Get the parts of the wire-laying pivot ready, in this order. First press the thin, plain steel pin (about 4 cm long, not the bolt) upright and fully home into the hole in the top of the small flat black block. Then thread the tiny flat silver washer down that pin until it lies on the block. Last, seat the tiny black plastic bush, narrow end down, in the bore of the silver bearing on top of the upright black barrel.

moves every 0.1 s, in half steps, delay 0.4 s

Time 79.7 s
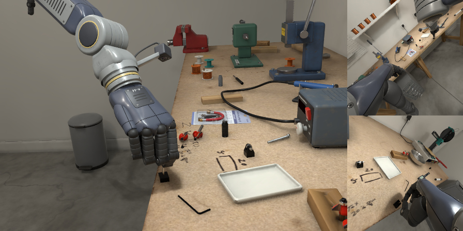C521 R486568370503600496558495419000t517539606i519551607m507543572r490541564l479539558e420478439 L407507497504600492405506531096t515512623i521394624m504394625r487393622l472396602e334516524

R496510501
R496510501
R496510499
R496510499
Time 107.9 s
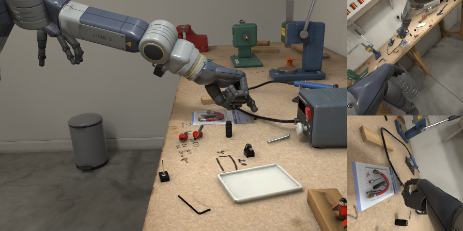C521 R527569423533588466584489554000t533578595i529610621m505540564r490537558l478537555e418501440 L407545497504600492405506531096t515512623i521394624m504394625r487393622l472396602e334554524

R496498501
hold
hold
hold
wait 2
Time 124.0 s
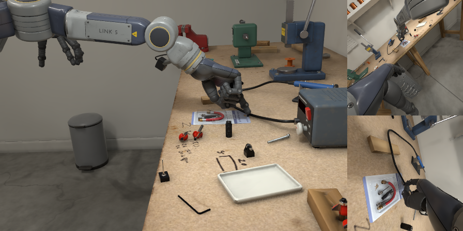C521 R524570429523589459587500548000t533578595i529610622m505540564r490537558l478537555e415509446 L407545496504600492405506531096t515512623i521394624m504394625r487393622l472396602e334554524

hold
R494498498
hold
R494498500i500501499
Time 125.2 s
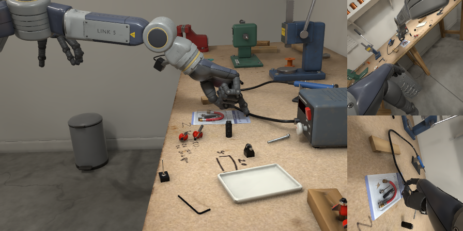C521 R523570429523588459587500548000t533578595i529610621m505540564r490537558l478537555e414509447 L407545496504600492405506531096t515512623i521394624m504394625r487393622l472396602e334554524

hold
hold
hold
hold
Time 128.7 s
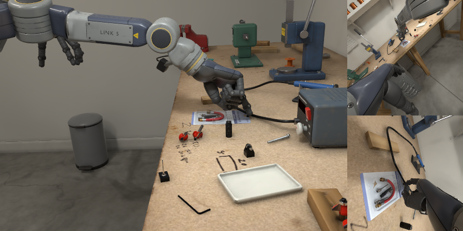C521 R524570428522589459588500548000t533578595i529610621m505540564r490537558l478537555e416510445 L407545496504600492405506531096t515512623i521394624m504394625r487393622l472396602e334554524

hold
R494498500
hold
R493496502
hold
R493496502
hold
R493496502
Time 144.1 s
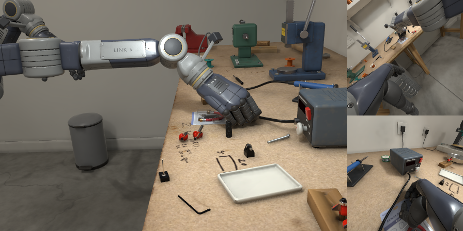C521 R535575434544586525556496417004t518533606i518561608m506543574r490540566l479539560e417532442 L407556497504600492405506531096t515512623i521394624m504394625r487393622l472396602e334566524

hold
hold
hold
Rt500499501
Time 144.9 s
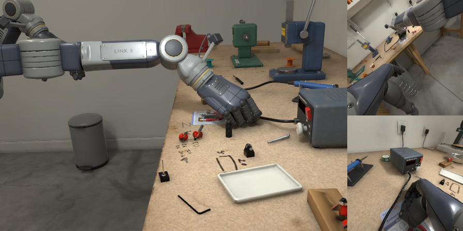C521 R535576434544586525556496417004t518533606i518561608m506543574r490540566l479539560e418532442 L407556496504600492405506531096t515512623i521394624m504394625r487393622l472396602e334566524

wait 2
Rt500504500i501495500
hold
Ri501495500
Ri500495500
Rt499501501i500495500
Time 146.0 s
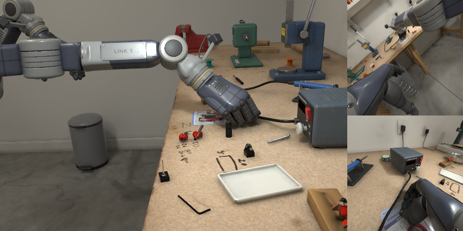C521 R535576434544586525556496417000t518537606i519554609m506543574r490540566l479539560e418532442 L407556497504600492405506531096t515512623i521394624m504394625r487393622l472396602e334566524

Rt499501500i500498499r500500498
hold
hold
R496496499
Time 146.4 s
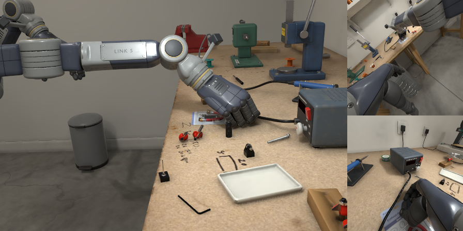C521 R535576434544586525556496417000t518537606i519553608m506543573r490540565l478539559e418532442 L407556497504600492405506531096t515512623i521394624m504394625r487393622l472396602e334566524

R496492499
R496490499
R496486501
R493484502
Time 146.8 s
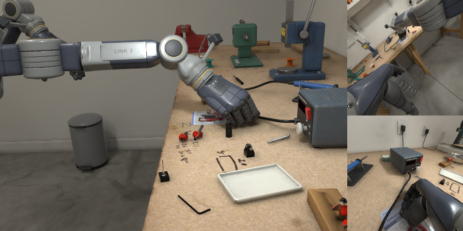C521 R535576434544586525556496417000t518537606i519553608m506543572r490540564l478539558e418532442 L407556497504600492405506531096t515512623i521394624m504394625r487393622l472396602e334566524

R490484498
hold
hold
R496496501 L498500499
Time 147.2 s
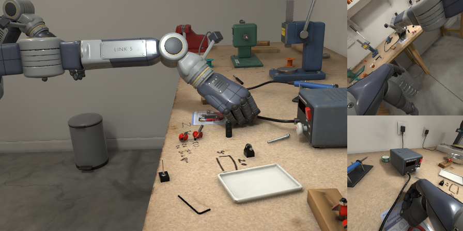C521 R535575434544586525556496417000t517537606i519553608m506543572r490540564l478539558e418531442 L407556496504600492405506531096t515512623i521394624m504394625r487393622l472396602e334566524

hold
hold
hold
hold
R494486500
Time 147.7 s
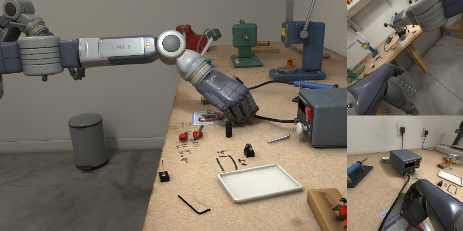C521 R534573434544586525556496417000t517537606i519553608m506543572r490540564l478539558e417531443 L407556496504600492405506531096t515512623i521394624m504394625r487393622l472396602e334566524

R492476499
R492474499496496501500
R492478497488494504500
R495480496481490506500
R496482494476486506500
R494484494474484508500
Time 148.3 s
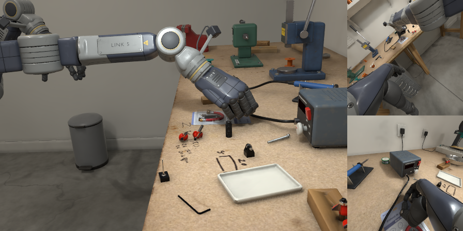C521 R534571434544586525556495417000t517537606i519553608m506543572r490540564l478539558e416529444 L407556496504600492405506531096t515512623i521394624m504394625r487393622l472396602e334566524

R492486493471482509500
R490486492471482509500
R491486490472484507500
R490486488472484507500
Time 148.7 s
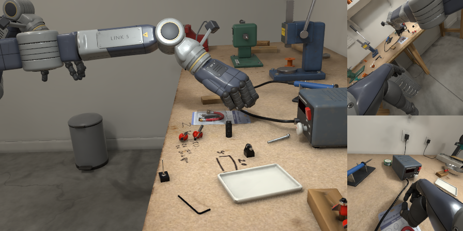C521 R533567433539591517563487423000t517537606i519553608m506543572r490540564l478539558e417528444 L407556496504600492405506531096t515512623i521394624m504394625r487393622l472396602e334566524

R488488487473484509500e496494505
R488488487473484509500
R488488487472482507500
R488490487472482507500
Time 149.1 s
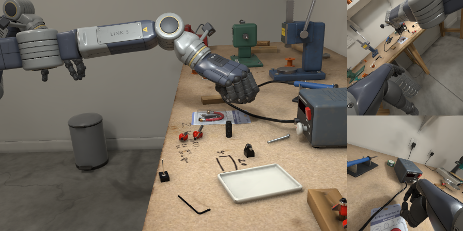C521 R532565431532595503572478434000t517537606i519553608m506543572r490540564l478539558e417528444 L407556496504600492405506531096t515512623i521394624m504394625r487393622l472396602e334566524

R488492487472484507500
R488492485472484507500
R488494487473484509500
R488494485473484509500
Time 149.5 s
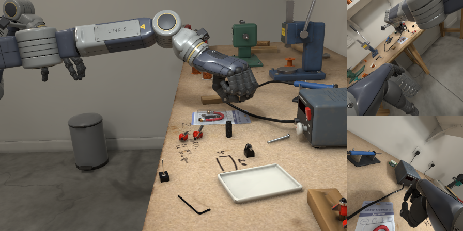C521 R530562427526595484582470452000t517537606i519553608m506543572r490540564l478539558e415527446 L407556496504600492405506531096t515512623i521394624m504394625r487393622l472396602e334566524

R488494485472484507500
R488496487472484507500e491506512
R488496487472484507500e491504512
R488498487471484509500e492506510
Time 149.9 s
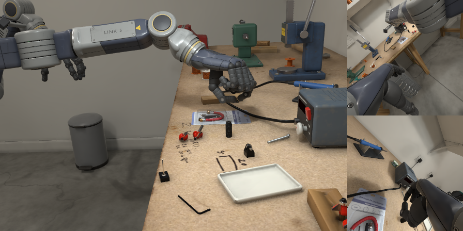C521 R528561423523592468589467470000t517537606i519553608m506543572r490540564l478539558e413528449 L407556496504600492405506531096t515512623i521394624m504394625r487393622l472396602e334566524

R488498487471484509500
R488498487474482508500
R488500487474482508500
R488502485471484509500
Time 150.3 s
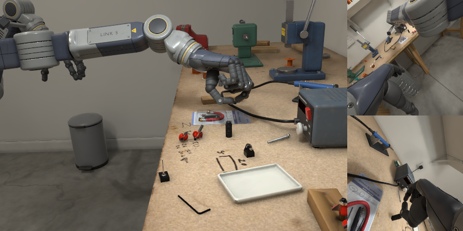C521 R526560419523584451594468488000t517537606i519553608m506543572r490540564l478539558e411529452 L407556496504600492405506531096t515512623i521394624m504394625r487393622l472396602e334566524

R488502487471484509500
R488500487474484508500
R490502488474484508500
R491504490472484507500
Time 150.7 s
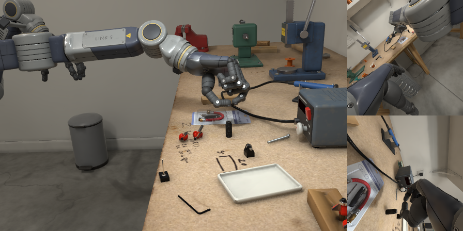C521 R524560416525574438596474507000t517537606i519553608m506543572r490540564l478539558e409530455 L407556496504600492405506531096t515512623i521394624m504394625r487393622l472396602e334566524

R490504492472484507500e490500509
R491506495473484509500e491496507
R493506495474484508500
R493508495479488505500
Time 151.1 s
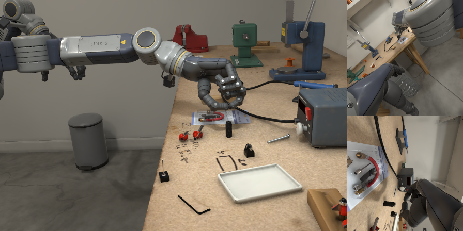C521 R523561413529561427596483524000t517537606i519553608m506543572r490540564l478539558e406531457 L407556496504600492405506531096t515512623i521394624m504394625r487393622l472396602e334566524

R495510496486492503500
R496506499
R496504499
R497500501500500500500
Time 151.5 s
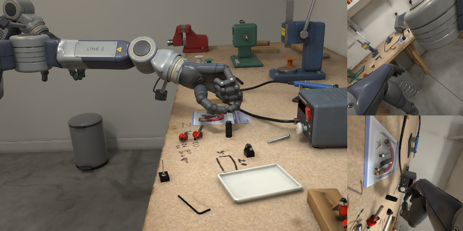C521 R522562411536547419592496538000t517537606i519553608m506543572r490540564l478539558e404531459 L407556496504600492405506531096t515512623i521394624m504394625r487393622l472396602e334566524

R497498501
hold
hold
hold
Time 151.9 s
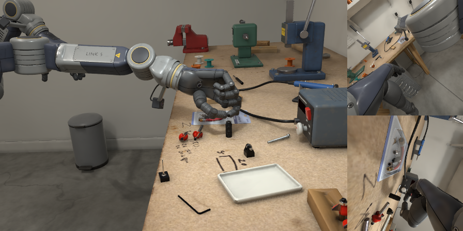C521 R522564410538542418591500542000t517537606i519553608m506543572r490540564l478539558e404533460 L407556496504600492405506531096t515512623i521394624m504394625r487393622l472396602e334566524

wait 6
R498498499
hold
hold
hold
R496498499513498500500
R497498497523498502500
R497496497527498501500
R497500497529498502500
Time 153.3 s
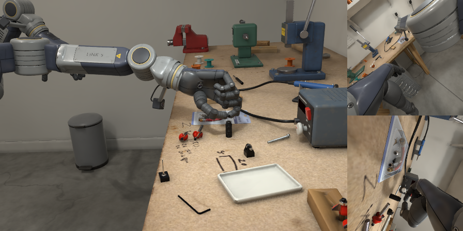C521 R522564411538542418591500542000t517537606i519553608m506543572r490540564l478539558e404533460 L407556496504600492405506531096t515512623i521394624m504394625r487393622l472396602e334566524

R496500499529498502500
R496498499525498501500
R498496499515500499500
hold
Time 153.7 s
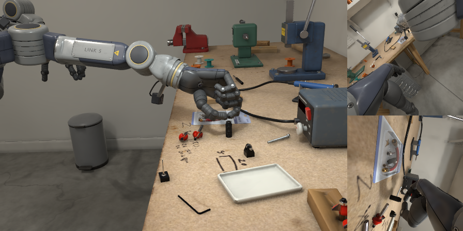C521 R522565410538554425590495542000t517537606i519553608m506543572r490540564l478539558e406524458 L407556496504600492405506531096t515512623i521394624m504394625r487393622l472396602e334566524

hold
hold
R496498501
hold
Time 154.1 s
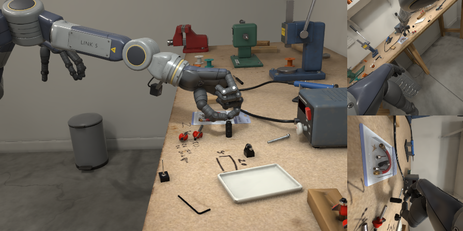C521 R522565411538566436590488542000t517537606i519553608m506543572r490540564l478539558e408512454 L407556496504600492405506531096t515512623i521394624m504394625r487393622l472396602e334566524

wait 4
R496500499 L497502501
R496502499
L496502501
L496500499
hold
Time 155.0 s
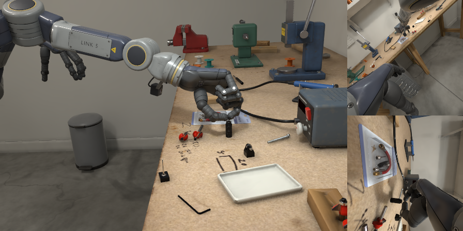C521 R522566411538566436590488541000t517537606i519553608m506543572r490540564l478539558e408512454 L407556496504600492405506531096t515512623i521394624m504394625r487393622l472396602e334566524

hold
Rt501501499
Rt500501500i500499500
Rt500499500i500501500
Rt500498500i500502500
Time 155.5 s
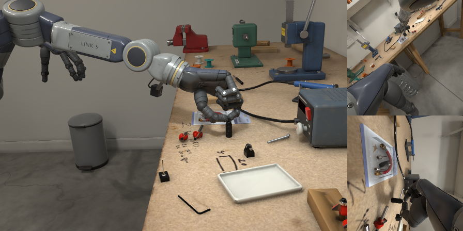C521 R522566411538566436590488541000t517537606i519553608m506543572r490540564l478539558e408512454 L407557496504600492405506531096t515512623i521394624m504394625r487393622l472396602e334566524

Rt500496500i500504500
hold
hold
hold
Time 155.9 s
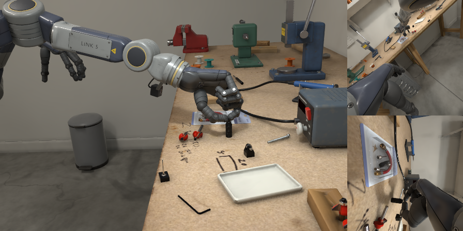C521 R522566411538566436590488541000t517536606i519553608m506543572r490540564l478539558e408512454 L407557496504600492405506531096t515512623i521394624m504394625r487393622l472396602e334566524

hold
Rt500499500
hold
hold
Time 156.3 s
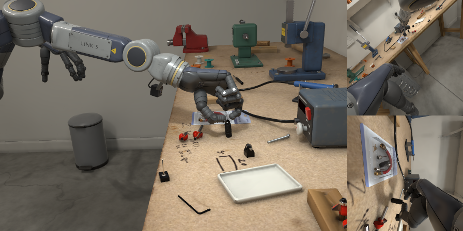C521 R522566411538566436590488541002t517533606i519557608m506543572r490540564l478539558e408512454 L407557496504600492405506531096t515512623i521394624m504394625r487393622l472396602e334566524

hold
hold
L497498501
R496496501 L497496501
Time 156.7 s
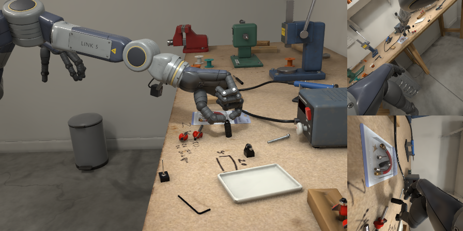C521 R522566411538566436590488541003t517532606i519557608m506543572r490540564l478539558e408512454 L407557496504600492405506531096t515512623i521394624m504394625r487393622l472396602e334566524

hold
R498496499t500501500i499502499
Rt500503500m500500501r500500501l500500501
Rm500500502r500500502
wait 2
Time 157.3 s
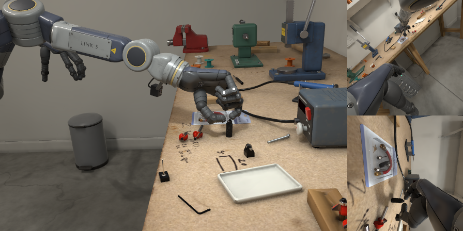C521 R522566411538566436590488542003t517532606i519557608m506543572r490540564l478539558e408512454 L407557497504600492405506531096t515512623i521394624m504394625r487393622l472396602e334566524

R496494501l501500501
R496492499
R494492494
R493494489
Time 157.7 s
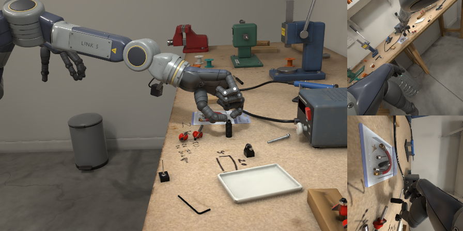C521 R522566411538566436590488541001t517535606i518559608m506543574r490540565l478539559e408513454 L407557497504600492405506531096t515512623i521394624m504394625r487393622l472396602e334566524

R492494487
R490498486
R490500488
R491500490
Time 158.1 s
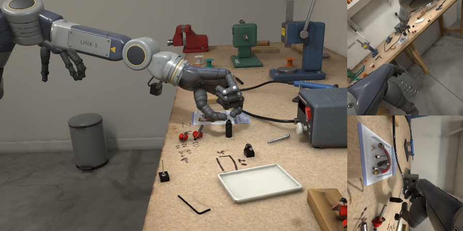C521 R522565410538566436590488542001t517535606i518559608m506543574r490540566l479539560e408512454 L407557497504600492405506531096t515512623i521394624m504394625r487393622l472396602e334566524

R493500491
R493502495
hold
hold
